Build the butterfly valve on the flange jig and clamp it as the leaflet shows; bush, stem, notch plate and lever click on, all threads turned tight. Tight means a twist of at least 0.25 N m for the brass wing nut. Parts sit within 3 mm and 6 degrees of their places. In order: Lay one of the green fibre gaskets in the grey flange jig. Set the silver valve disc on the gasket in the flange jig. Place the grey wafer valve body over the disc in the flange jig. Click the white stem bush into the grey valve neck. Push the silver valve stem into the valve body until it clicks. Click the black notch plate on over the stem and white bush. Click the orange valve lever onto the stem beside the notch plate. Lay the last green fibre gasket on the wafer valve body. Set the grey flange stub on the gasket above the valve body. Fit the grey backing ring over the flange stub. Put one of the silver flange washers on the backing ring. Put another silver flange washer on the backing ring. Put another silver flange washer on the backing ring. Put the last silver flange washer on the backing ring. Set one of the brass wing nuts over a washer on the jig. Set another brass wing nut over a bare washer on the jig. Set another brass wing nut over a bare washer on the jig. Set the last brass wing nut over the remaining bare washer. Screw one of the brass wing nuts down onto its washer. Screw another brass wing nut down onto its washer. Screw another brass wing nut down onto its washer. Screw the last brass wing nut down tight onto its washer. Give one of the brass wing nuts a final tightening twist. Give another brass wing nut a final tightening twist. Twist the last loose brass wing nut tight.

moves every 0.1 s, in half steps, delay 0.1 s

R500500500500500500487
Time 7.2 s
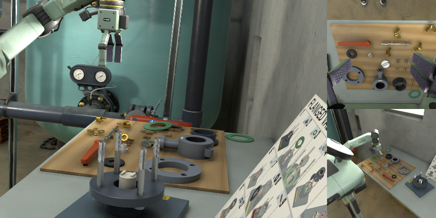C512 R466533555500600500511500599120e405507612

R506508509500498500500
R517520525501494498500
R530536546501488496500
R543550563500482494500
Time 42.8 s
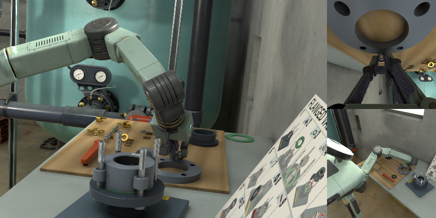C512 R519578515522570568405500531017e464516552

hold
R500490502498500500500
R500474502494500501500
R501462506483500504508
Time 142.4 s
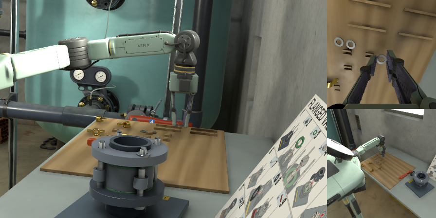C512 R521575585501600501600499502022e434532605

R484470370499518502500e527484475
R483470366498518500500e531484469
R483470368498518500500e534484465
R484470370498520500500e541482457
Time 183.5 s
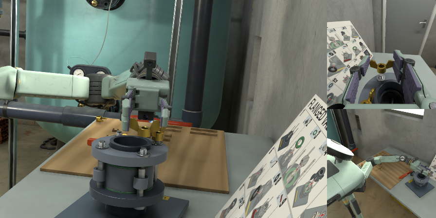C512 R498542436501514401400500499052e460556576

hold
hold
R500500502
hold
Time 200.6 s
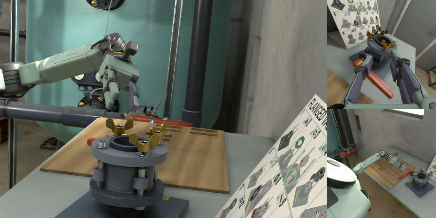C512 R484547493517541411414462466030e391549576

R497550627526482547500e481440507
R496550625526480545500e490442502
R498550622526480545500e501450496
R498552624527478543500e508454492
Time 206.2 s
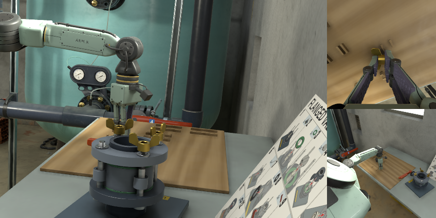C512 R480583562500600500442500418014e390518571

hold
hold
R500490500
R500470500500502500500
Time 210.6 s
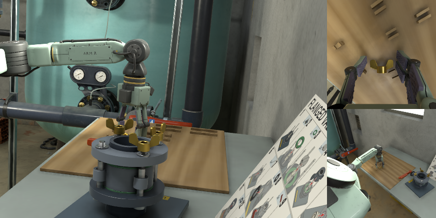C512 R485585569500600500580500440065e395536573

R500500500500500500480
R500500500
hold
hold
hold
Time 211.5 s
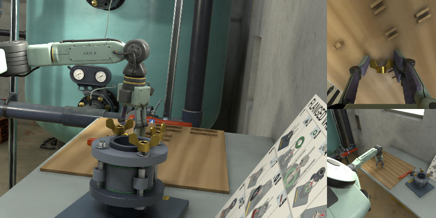C512 R485585569500600500580500440052e395536573

hold
hold
hold
R500484500503500497500
R500472498509500494500e488478503
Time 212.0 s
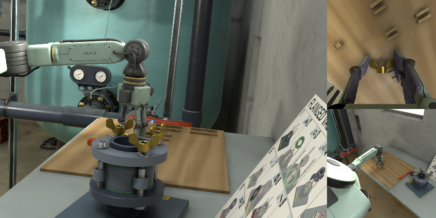C512 R485585569500600500580500440052e395536573

R498472499523500484500e466468511
R495482497534500473500
R495490495543500466500
R496498493542500469500
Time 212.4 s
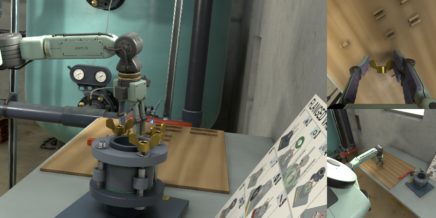C512 R484580568514597519580500440052e386530576

R499508494531500476500
R500514498519500485500
hold
R498504499
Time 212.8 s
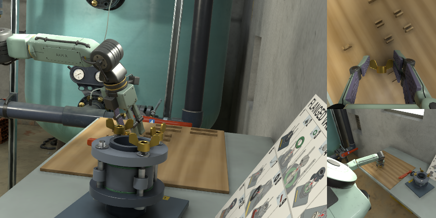C512 R484581567529588538580500440052e382529577

R498500500500500500500
R500500500
hold
hold
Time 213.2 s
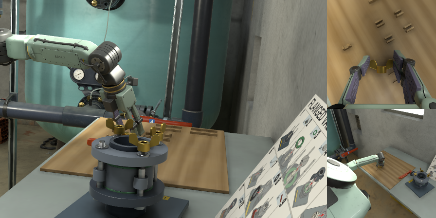C512 R484582567529588539580500440052e382529577

R500506500
R500510500e500500500
R500508500e498498500
Re498498500
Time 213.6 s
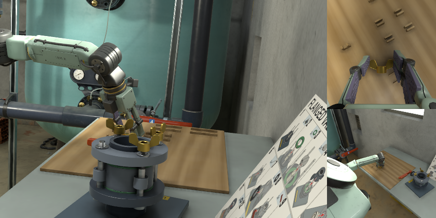C512 R484583567529588539580500440052e382530577

R498500500
hold
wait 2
R500500500500500500513
hold
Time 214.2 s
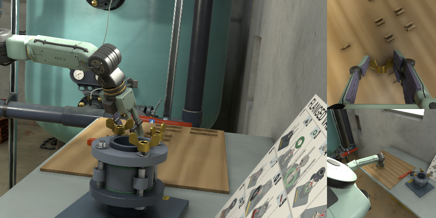C512 R483583567529588538580500440052e382529577

hold
hold
hold
hold
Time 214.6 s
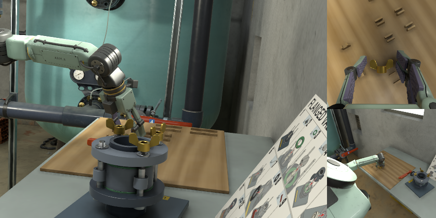C512 R484583567529588538580500440065e382529577

R500494500499500502500
R500482500495500503500
R502476501486500510500
R503478505474500521500
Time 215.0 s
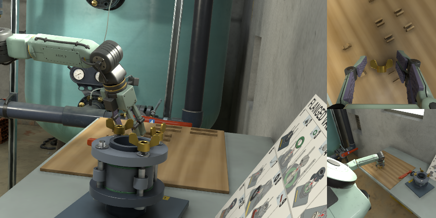C512 R483581567527589536580500440065e382529577

R504482507462500530500
R505482505455500534500
R505486503454500532500
R503494503460500529500
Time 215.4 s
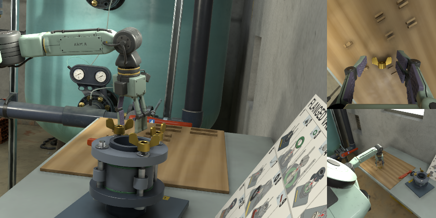C512 R484577569506599509580500440065e390530574

R503502503470500522500e549506473
R502508501483500515500
R500508502493500506500
hold
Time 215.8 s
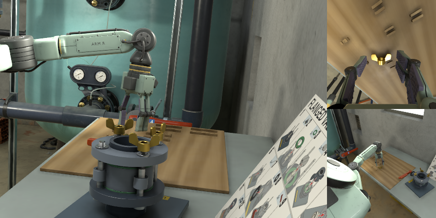C512 R485577569492599489580500440065e401532569

R500502502500500500500
R500500500
hold
hold
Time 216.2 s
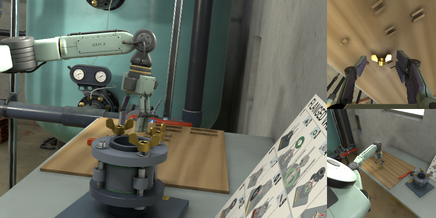C512 R485578569492599489580500440065e401533568

hold
R500518500500496500500
R500534500500494500500
R498536500
R500524500500498500500
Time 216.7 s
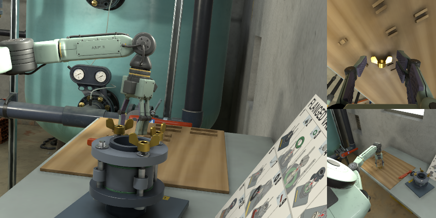C512 R485582569492599489581500442065e400536570

R500514500
hold
hold
R500498500500500500480
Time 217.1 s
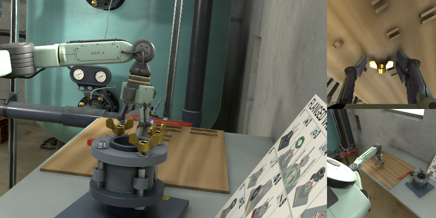C512 R485585569492599489582500442065e400537570

hold
R500500500
hold
hold
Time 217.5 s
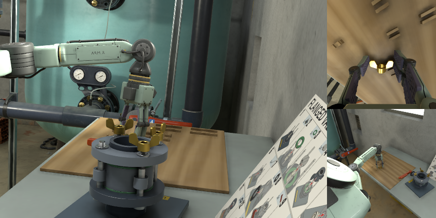C512 R485585569492599489582500442053e400537570

hold
hold
R500500500500500500490
hold
hold
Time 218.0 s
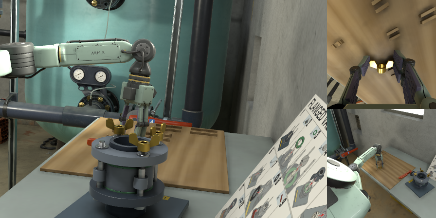C512 R485584569492599489582500442052e400537570

hold
hold
R499480496
R499458488499502496500
R499442463497510486500e478476510
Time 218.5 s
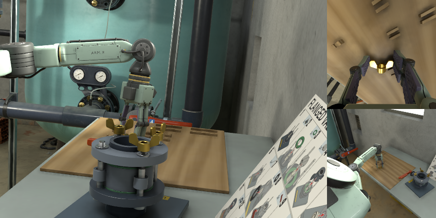C512 R485583569492599489582500442052e400536570

R497438439495516479500e461478518
R495428417495522470500e454482522
R494420403495524464500e452482520
R493418397495526462500e459486517
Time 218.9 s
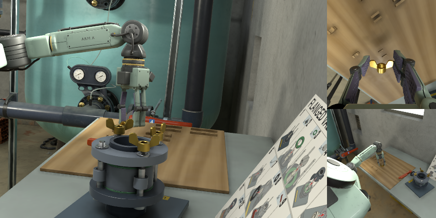C512 R484570557505599487574487434052e394531573

R494416396497526464500e468492512
R495420398499526463500e477492508
R494424396498526461500e484490504
R493428392500526461500e488494503
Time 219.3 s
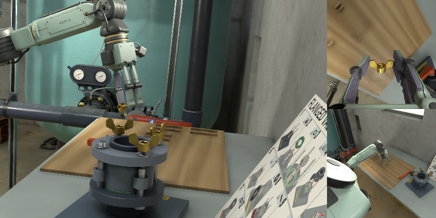C512 R483552535529594482554468422052e386529576

R494432388504524458500e496496501
R495442382507526455500e502500500
R494452380509526452500e507498496
R493464376511524452500e513498495
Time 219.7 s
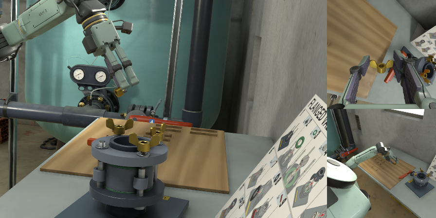C512 R481537508556579477523459412052e385527575

R493474374513522451500e520494491
R492488372514522451500e529490484
R492502370516520449500
R492512370520518448500
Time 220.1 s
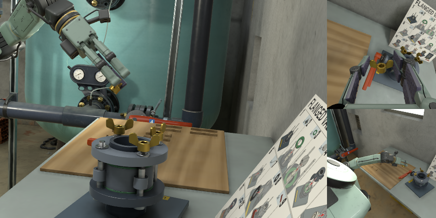C512 R480532481577558474494465406052e392524572

R492518372520516450500
R493522376520512450500
R492524380521508451500
R492526401517506461500
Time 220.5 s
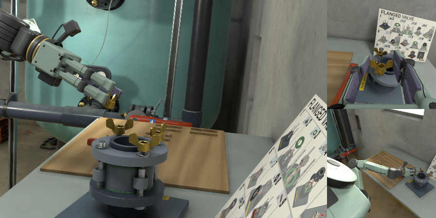C512 R478536457590533472476483404052e405522563

R494532425513504470500
R497536457508502482500
R500532484
R499518496
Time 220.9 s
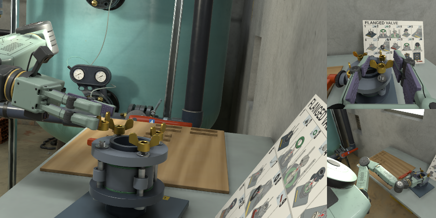C512 R477542440595514471471499404052e420521548

R500506500502500500500
hold
R500500500500500500500
hold
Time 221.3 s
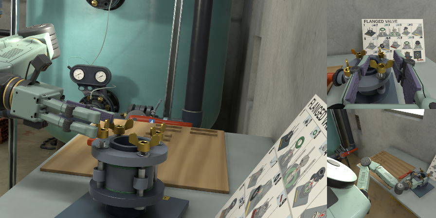C512 R477545440595514471471500404052e421522547

R500500500
hold
R500506500500500498500
R502512500499500496500
R502516500
R500514500
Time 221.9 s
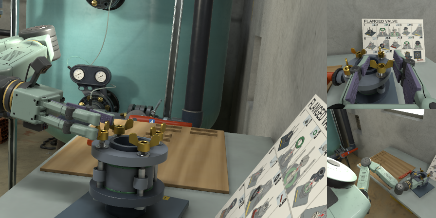C512 R477546440595513471471500404052e422524547

R500510500
hold
hold
R500500500500500500500
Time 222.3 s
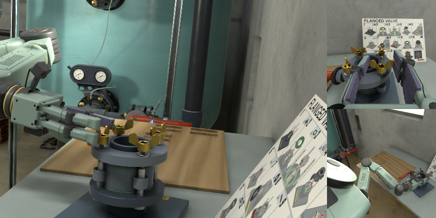C512 R477548440595512471471500404052e423525546

hold
hold
hold
R500500500500500500510
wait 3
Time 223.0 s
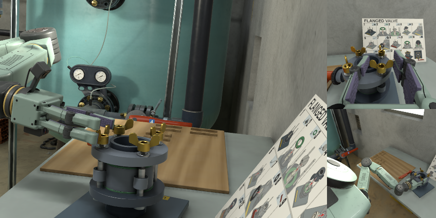C512 R477548440595512471471500404056e422525546

hold
hold
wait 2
R500480500500500502500
R500460500501500506500
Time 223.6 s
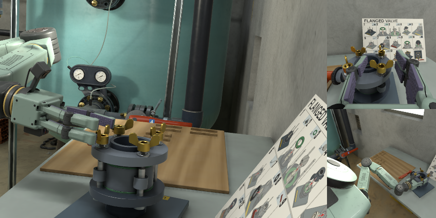C512 R477547440595512471471500404062e422525546

R500450502504500517500
R501456504510500531460e479464507
R498478507514500546460e494488500
R496500507517500560460e510502489
